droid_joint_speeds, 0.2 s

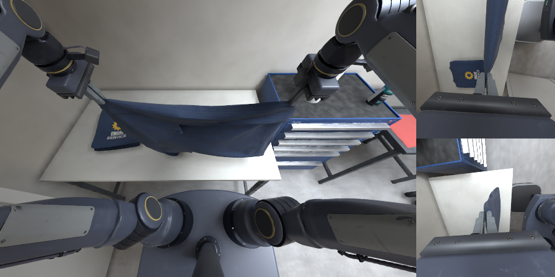R joints -9 -5 2 90 -21 87 -82, 381 -273 1282, 20 0 -98, -98 -1 -20, 5. L joints 26 -5 22 85 -17 87 -97, 386 344 1283, 20 0 -98, -98 0 -20, 4. Torso joints 587. Base. Head 0 57. Camera 41 0 1588, 54 0 -84, 0 -100 0

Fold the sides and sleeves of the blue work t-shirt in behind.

[-0.07, -0.11, 0.12, -0.25, -0.03, 0.35, 0.09, 0.96, -0.03, -0.16, -0.03, -0.23, 0.07, 0.30, -0.11, 0.99, 0.000, 0.000, 0.000, 0.00, 0.00, 0.00]
